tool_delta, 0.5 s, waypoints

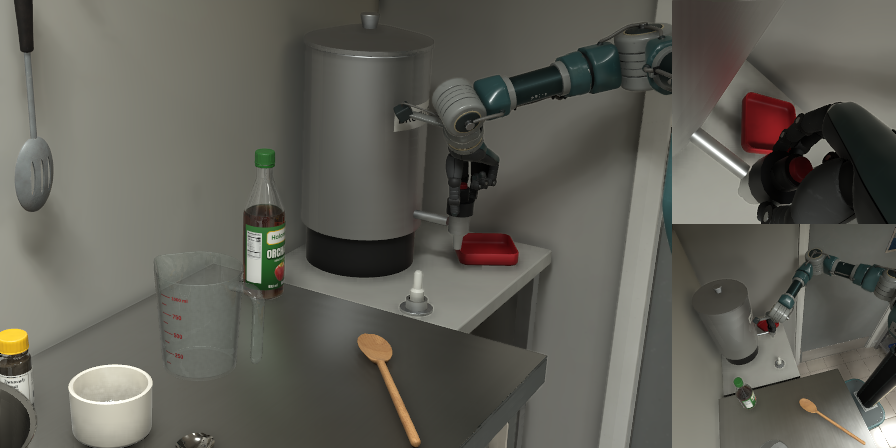R 238 629 1834, -1 100 0, 41 0 91, 43, tips 15 18 125, 24 76 125, 6 76 126, -10 40 65, -21 39 59. Base. Camera 776, 1 35 94, 100 -3 0

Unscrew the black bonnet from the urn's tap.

R500501500500500420483t501519496i498490498m500490497r500500496l501500497 B500500500
